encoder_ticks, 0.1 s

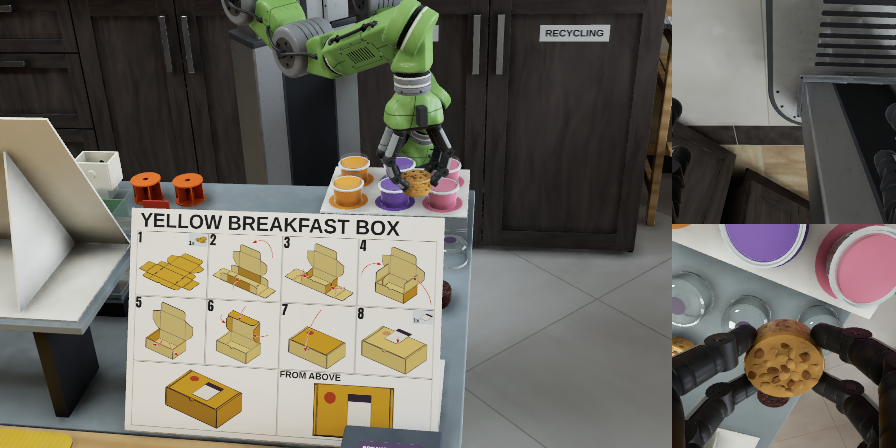R joints -4 -1 55 61 121 143 57, 550 -176 928, 9 -4 -99, 34 94 -1, 33, tips 19 -24 146, 18 25 146, -18 26 146, -18 -26 146. L joints -8 -39 1 97 157 87 -108, 77 189 598, -25 0 -97, 0 -100 0, 126, tips 18 74 147, 18 -74 147, -18 -74 147, -18 74 147. Torso joints 731. Base. Camera 1596 -1004 1604, -73 47 -50, 56 83 -5
2002,2042,2671,2747,3423,3675,2694,33,19,-24,146,18,25,146,-18,26,146,-18,-26,146,1956,1605,2056,3149,3833,3034,820,126,18,74,147,18,-74,147,-18,-74,147,-18,74,147,731,0,0,2048

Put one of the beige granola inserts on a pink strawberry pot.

1929,1994,2714,2774,3348,3756,2782,18,18,-15,143,18,11,142,-18,11,141,-18,-11,141,1956,1605,2056,3149,3833,3035,821,126,18,74,147,18,-74,147,-18,-74,147,-18,74,147,731,0,0,2048
